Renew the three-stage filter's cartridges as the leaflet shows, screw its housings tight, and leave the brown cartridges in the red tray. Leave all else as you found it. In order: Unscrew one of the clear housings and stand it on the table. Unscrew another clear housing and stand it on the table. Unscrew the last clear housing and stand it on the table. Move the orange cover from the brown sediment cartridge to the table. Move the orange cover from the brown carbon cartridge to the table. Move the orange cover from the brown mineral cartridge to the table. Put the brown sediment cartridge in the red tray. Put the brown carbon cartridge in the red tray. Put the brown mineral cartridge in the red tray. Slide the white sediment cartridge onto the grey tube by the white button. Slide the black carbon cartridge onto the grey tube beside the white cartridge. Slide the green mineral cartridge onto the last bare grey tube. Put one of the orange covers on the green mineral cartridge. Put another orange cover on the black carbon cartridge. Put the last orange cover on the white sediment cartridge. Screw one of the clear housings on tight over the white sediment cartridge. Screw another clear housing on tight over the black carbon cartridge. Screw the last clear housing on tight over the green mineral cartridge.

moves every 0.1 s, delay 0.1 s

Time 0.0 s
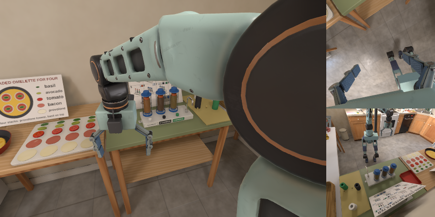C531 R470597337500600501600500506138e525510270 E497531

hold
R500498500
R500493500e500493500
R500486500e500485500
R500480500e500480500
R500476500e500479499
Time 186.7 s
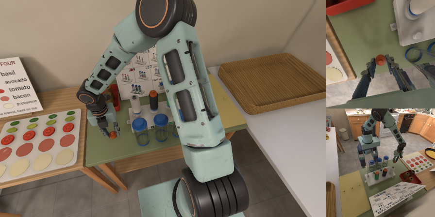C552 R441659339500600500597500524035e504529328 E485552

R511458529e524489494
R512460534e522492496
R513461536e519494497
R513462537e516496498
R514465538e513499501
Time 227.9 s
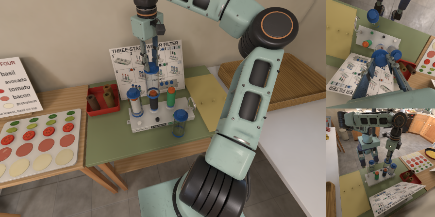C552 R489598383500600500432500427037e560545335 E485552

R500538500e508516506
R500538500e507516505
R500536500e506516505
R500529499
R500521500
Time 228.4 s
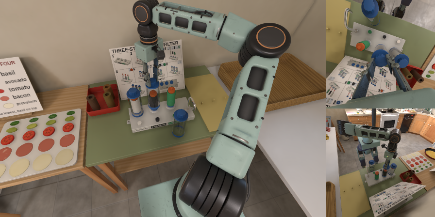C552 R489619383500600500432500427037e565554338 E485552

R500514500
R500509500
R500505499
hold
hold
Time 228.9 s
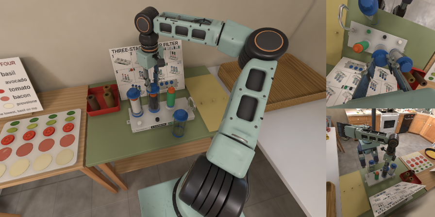C552 R489624383500600500432500427037e565557339 E485552

R500501501500507500500
R500501501500517500500
R499502501500532500500e498493498
R499502501500547500500
R499502501500554500500e496486495
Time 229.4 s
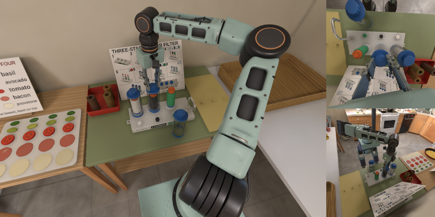C552 R489624383500600500410500455037e565555339 E485552

R499502500500555500500
R499502500500555500500e494483493
R499502500500556500500
R499502500500555500500e493483493
R499502500500555500500
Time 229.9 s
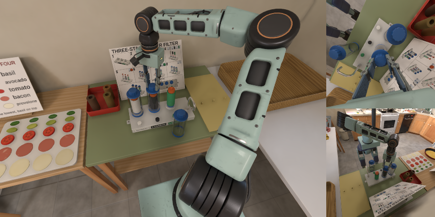C552 R489624383500600500417500555037e562546335 E485552

R499502500500555500500e491483492
R499502500500554500500
R499502500500554499500e488483492
R499502500500556499500
R499502500500555500500
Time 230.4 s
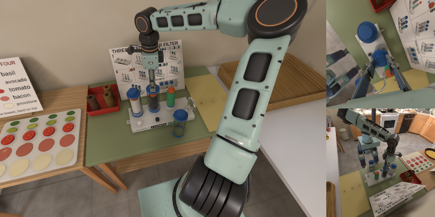C552 R489624383500600500505500600037e557536330 E485552

R499502500500555500500e487484492
R499502500500555500500
R499502500500555500500
R499502500500554500500e484487492
R499502500500555500500
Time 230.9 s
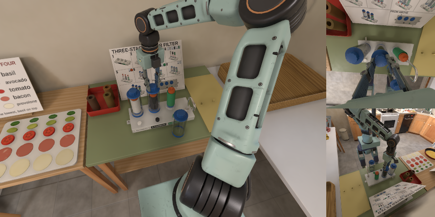C552 R489625383500600500589500546037e549527325 E485552

R499502500500555500500
R499502500500555499500e484490493
R499502500500555499500
R500502500500554499500
R500502500500554499500
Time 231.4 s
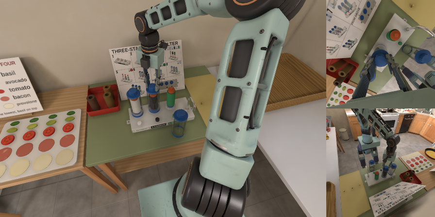C552 R489625382500600500584500446037e541520320 E485552

R500502500500555499500e485494494
R500502500500555499500
R500502500499555499500
R500502499499555499500
R500502499499555499500e487497496
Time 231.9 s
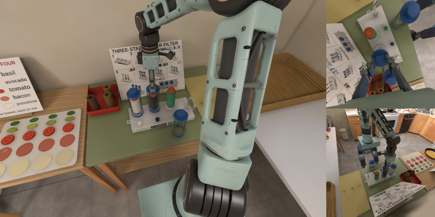C552 R489625383500600501506501400037e532516316 E485552

R500502499499555499500
R500502499499550500500
R500502499499531500500
R500502499499511500500
hold
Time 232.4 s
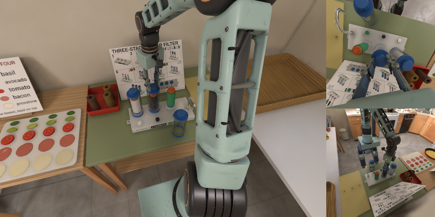C552 R489625383500600501425500434037e526514313 E485552

hold
R500503499499499500512
hold
hold
R500500500500500500500
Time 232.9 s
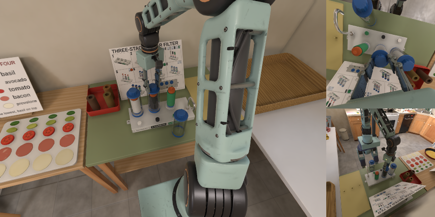C552 R489625382500600500425500434049e526514313 E485552

R500500500500499500500
R500500500500493500500
R500500500500484500500
R500500500500468500500
R500500499500453500500
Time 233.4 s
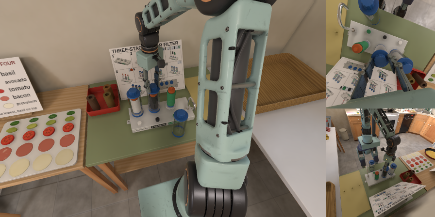C552 R489625382500600500438500421049e526515314 E485552

R500500499500447500500
R500500500500445500500e515505507
R500500501499446500500
R501500501499446501500
R500500500500445501500
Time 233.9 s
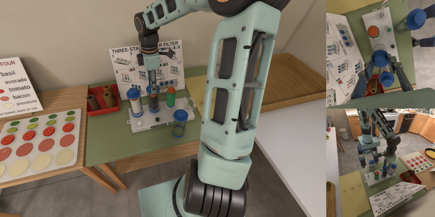C552 R489625382501600500534500406049e532517316 E485552

R500500499500446500500e516507507
R499500500500446500500
R500500501500445500500
R500500500500445500500e517511509
R500500500499446500500
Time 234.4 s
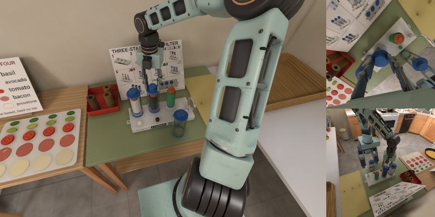C552 R489625382501600501599500483049e540520320 E485552

R501500500499446500500
R500500500500446501500e517513509
R500500500500445500500
R500500500500446500500e516516511
R499500500500446500500
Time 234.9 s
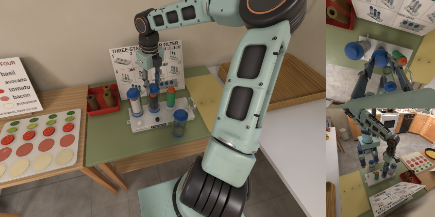C552 R489625382500600500565499576049e550527325 E485552

R500500500500445500500
R500500500499446500500e513518510
R500500500499446500500
R500500500500445500500e512519510
R499500500500446500500
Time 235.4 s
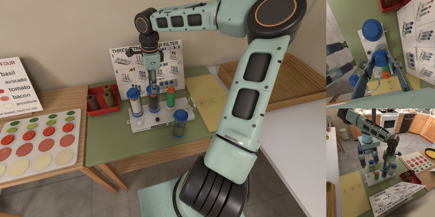C552 R489625382500600500467500595049e557536330 E485552

R500501500500445500500e510519509
R500501500500445500500
R500500500500446500500e508519508
R500500500500446500500
R500500500500445500500
